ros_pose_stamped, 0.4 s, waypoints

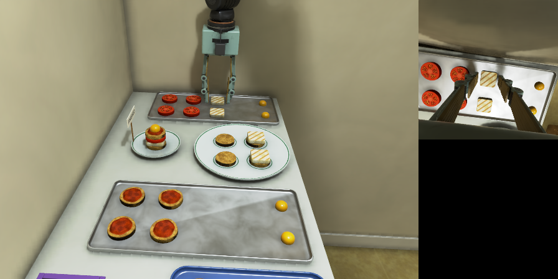R 617 -694 31, 0 0 -100, -100 0 0, 63. Camera 621 340 521, 2 -83 -55, -100 -4 3
pose: {position: {x: 0.6165, y: -0.6938, z: 0.0310}, orientation: {x: -0.708, y: 0.706, z: 0.000, w: 0.001}}
gripper: {position: 0.0632}

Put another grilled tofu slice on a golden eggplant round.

pose: {position: {x: 0.6164, y: -0.6937, z: 0.0311}, orientation: {x: -0.708, y: 0.706, z: 0.000, w: 0.001}}
gripper: {position: 0.0472}
